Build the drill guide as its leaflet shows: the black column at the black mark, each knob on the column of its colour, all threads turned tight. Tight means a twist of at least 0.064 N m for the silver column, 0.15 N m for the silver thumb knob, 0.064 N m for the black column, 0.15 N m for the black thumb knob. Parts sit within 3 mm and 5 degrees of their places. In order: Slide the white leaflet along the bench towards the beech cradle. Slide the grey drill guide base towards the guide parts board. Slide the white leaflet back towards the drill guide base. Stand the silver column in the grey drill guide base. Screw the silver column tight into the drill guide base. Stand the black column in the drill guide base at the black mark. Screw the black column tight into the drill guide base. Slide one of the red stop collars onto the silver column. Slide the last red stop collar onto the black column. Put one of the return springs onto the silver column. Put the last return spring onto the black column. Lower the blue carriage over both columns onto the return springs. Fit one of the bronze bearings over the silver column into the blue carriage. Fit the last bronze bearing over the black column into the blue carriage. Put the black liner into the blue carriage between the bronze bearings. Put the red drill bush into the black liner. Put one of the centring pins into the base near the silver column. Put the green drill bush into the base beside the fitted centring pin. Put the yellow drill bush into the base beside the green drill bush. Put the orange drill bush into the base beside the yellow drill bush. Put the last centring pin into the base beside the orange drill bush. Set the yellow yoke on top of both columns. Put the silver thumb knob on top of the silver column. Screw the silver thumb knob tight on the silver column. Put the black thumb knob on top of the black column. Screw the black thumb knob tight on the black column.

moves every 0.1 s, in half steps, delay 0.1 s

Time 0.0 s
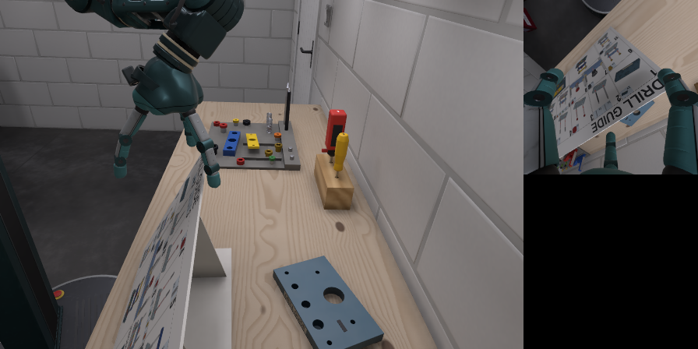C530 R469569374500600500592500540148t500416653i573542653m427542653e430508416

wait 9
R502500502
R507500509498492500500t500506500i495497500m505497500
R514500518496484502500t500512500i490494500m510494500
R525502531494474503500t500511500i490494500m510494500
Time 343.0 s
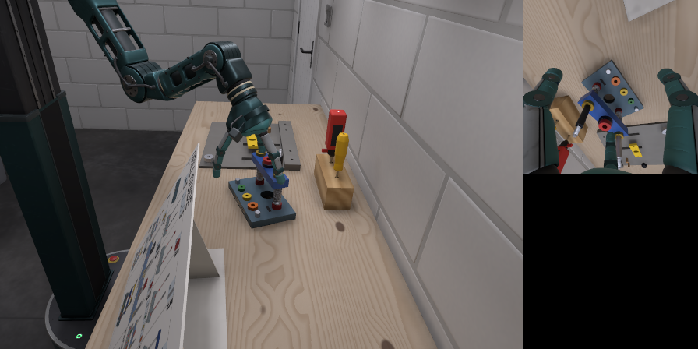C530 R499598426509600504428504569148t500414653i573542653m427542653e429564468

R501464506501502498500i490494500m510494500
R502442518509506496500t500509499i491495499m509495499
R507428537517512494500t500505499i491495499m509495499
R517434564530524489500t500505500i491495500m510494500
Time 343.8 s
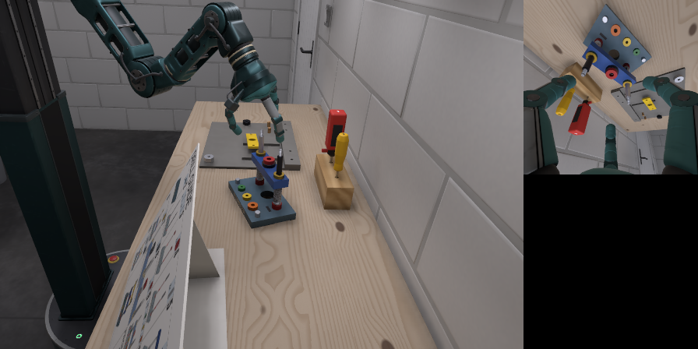C530 R506579446525592531448486584106t500435652i552530652m449529652e434561469

R551490603562546493500t500508500i497499500
R552492597561548498500t500498500i497498500
R551496593561550504500t500501501i491495500m508495500
R548500589558550509500t500501500i499500500m501500500
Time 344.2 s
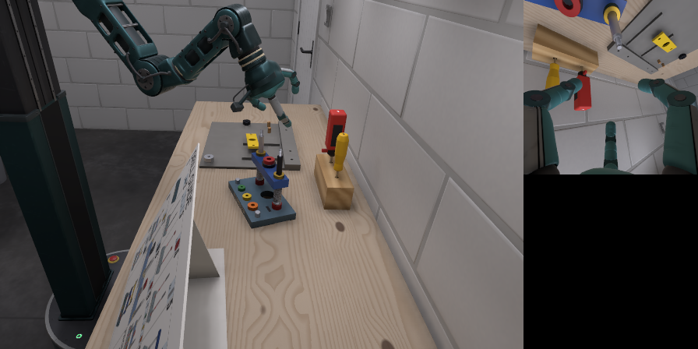C530 R518575472547568557481445581093t500442652i546526652m454527652e436561475

R545504584557550513500t500505500
R541510579556550520500t500504500
R538516575553550524500
R534524572550550529500
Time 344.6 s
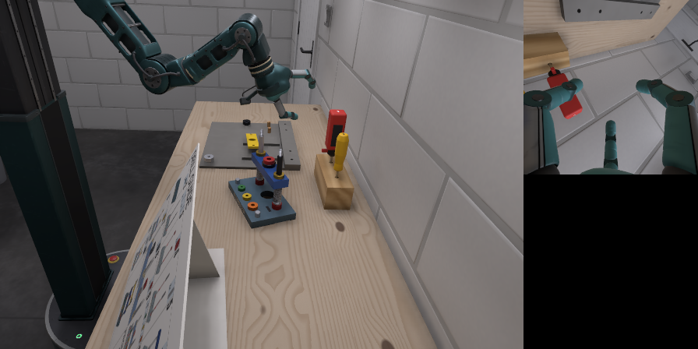C530 R527576488561551561511418557089t500445653i545526652m455526652e437562480

R527530570547550534500
R516538568542550539500
R510544568539550542500
R500550568536548547500
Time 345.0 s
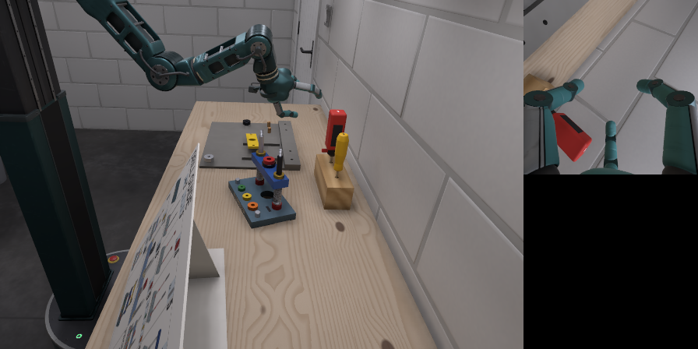C530 R533582503571547553547413515089t500446653i545526652m454526652e439561486

R489554568531548552500
R479560569526546556500
R468562571522544558500
R455562570518544559500
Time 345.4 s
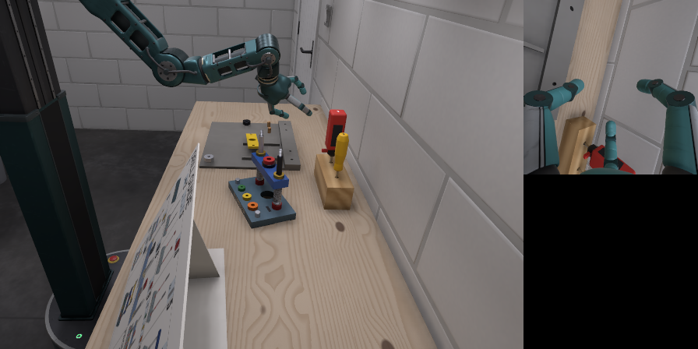C530 R531595518567563540574438475089t500446653i546526652m454526652e441560493

R443560571513542563500
R430556570507538566500
R424548567503536565500
R420540562500532562500
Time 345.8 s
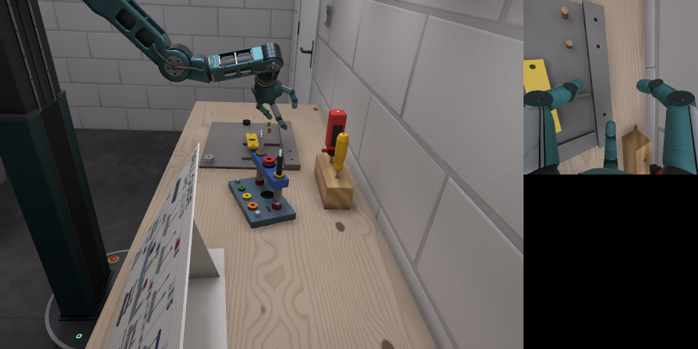C530 R516610535538588528580484442089t500446653i546526652m454526652e443558503

R426532552496526554500
R443520536497516540500
R462512521498510525500
R481506509499506513500
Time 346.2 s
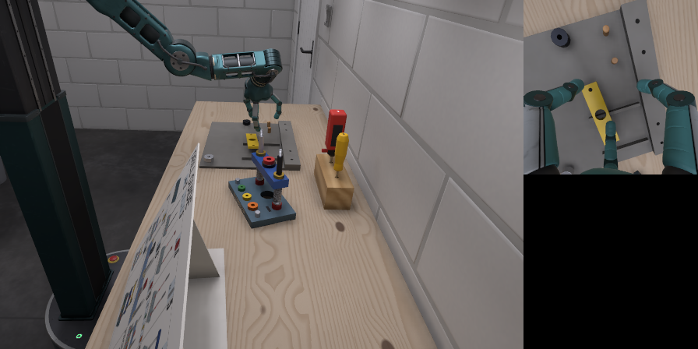C530 R501616545509597522570509430089t500446653i546526652m454526652e444557507

hold
R500500500
hold
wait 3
R500514498
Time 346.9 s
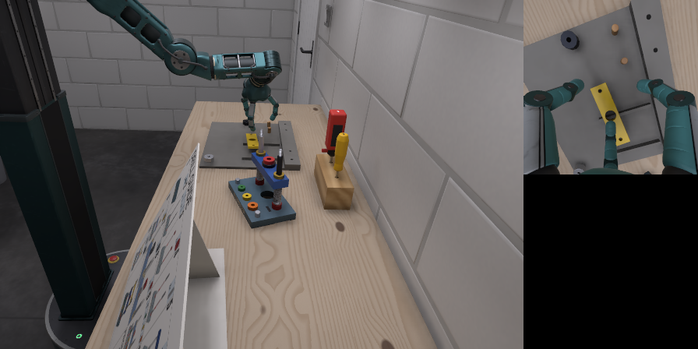C530 R500617546506597521569511428089t500446653i546526652m454526652e444557508

R498528499
R498540499
R498544499500498500500
R498538499
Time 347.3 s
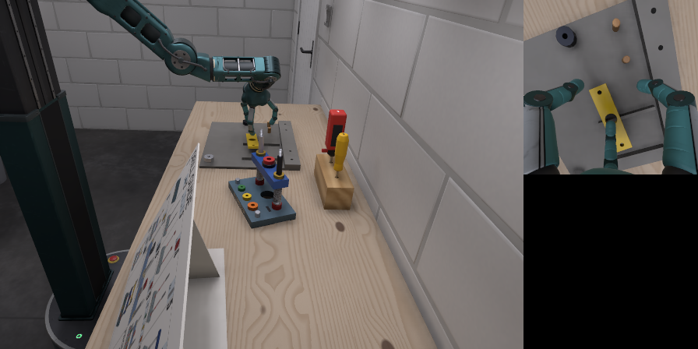C530 R499622546506597521569511428089t500446653i546526652m454526652e444556508

R500524500
R500512508
R498504517
R497500521
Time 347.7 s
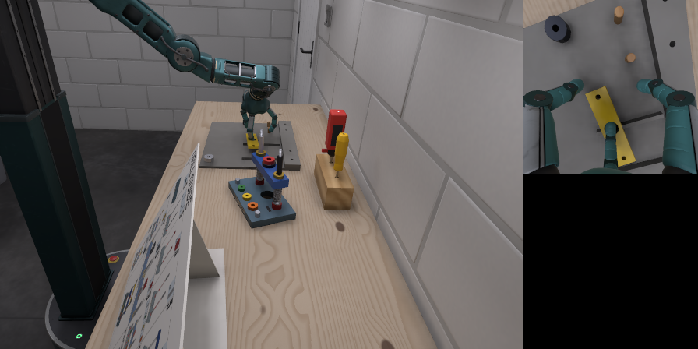C530 R499628547506597522569511429090t500446653i546526652m454526652e446554509

R499496521
R499486513
R501476504
R500470500
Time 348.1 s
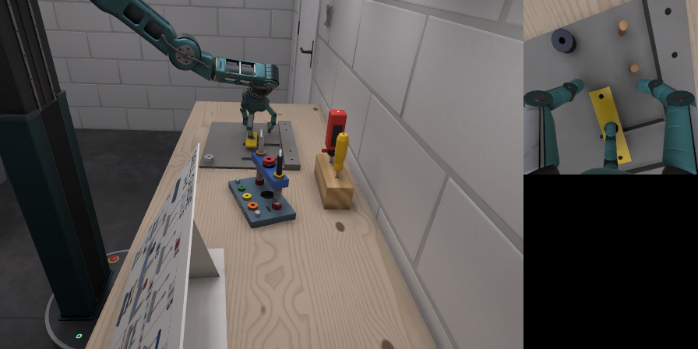C530 R499626550506597521569511429090t500446653i546526652m454527652e445555510

R498472500
R498484500
R500494500
hold
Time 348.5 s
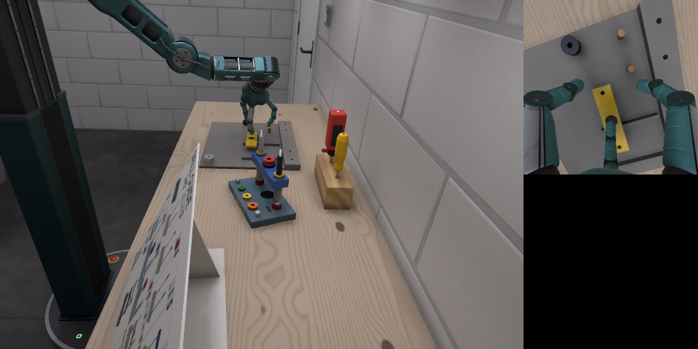C530 R499622550506597522569511429090t500446653i546526652m454527652e444556510

hold
R499500496498508500500t500503500i498499500m503499500
R499500494498518499500t500508500i493496500m507496500
R498500490496528499500t500512496i490494495m510494496
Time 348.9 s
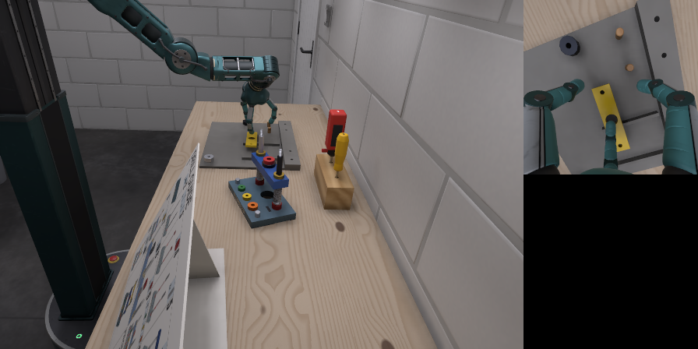C530 R499621550507598520566511426088t500448653i545526652m455526652e444556510

R497498486493538497500t500512492i490494492m510494492
R496500482491548498500t500511488i490494487m510494488
R494500483489554498500t500506492i496497493m505497493
R496500482489556498500t500504494i496498493m504498493
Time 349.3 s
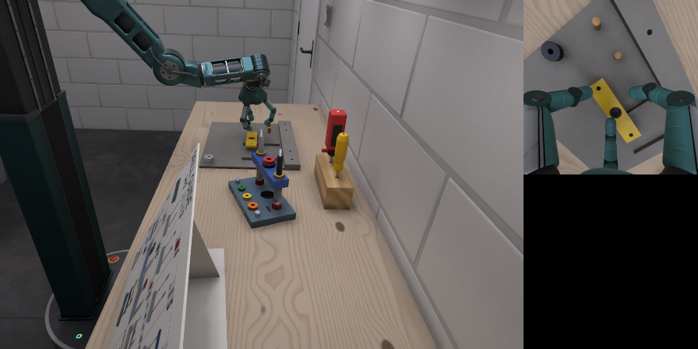C530 R498621546514599510536504407055t500464642i531518641m469518642e432566508

R496500482489556498500m502499496
R495500481491556498500
R495500481491556496500t500501499i499500500m501500500
R496500482489554496500t500500503i497498499m504498499
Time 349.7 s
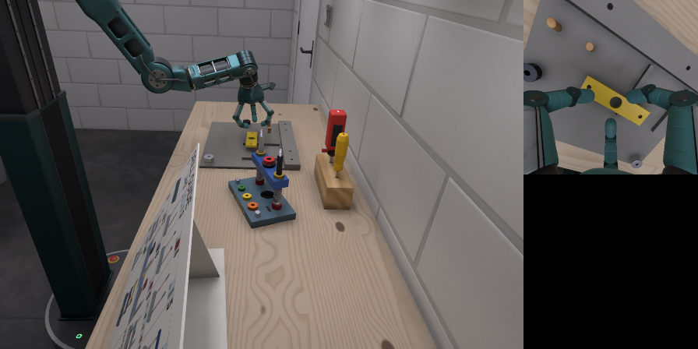C530 R497621542516599498499498400051t500466639i529517638m471517638e426570507

R496498482489554498500t500499502i499500500m501500500
R498498482489556498500t500501498
R497500480489556498500i501501500m498501500
R498500482489554498500
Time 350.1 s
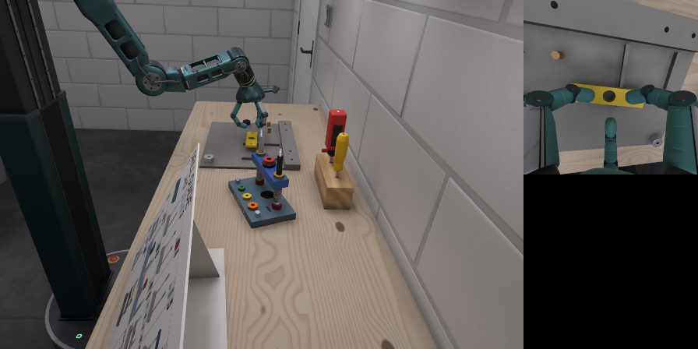C530 R497621537513598482454490412049t500467638i528516638m472516638e420573509

R498500482489554498500
R496500484491550496500
R497502486491544498500
R498508490494532499500
